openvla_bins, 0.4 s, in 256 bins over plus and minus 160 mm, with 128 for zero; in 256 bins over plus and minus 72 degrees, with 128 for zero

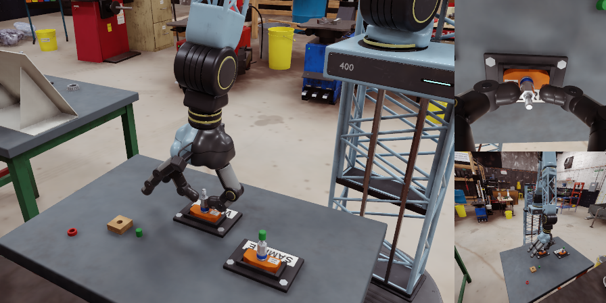R -49 102 803, -5 87 49, -88 -27 39, 21, tips 0 -23 158, 30 116 164, 0 21 160, -30 113 167. Camera 1353, -2 -89 -46

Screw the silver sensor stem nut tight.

129 129 126 127 52 90 35 128 128 128 128 130 126 128 128 128 128 134 123
